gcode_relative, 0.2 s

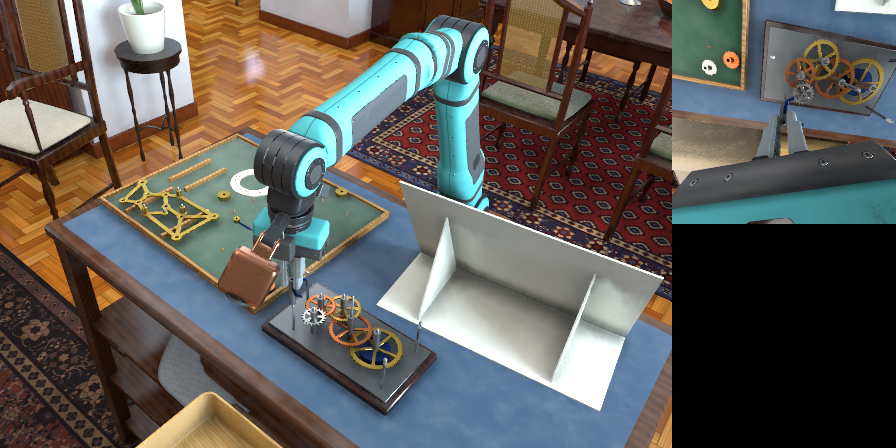R 847 4 144, 0 0 -100, -30 96 0, 10. Base. Camera 1415 454 820, -66 -43 -61, -56 83 3

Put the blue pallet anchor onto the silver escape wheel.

G91 G1 X0.0 Y-1.0 Z-4.8 A0.0 B0.0 C0.0 S0.5
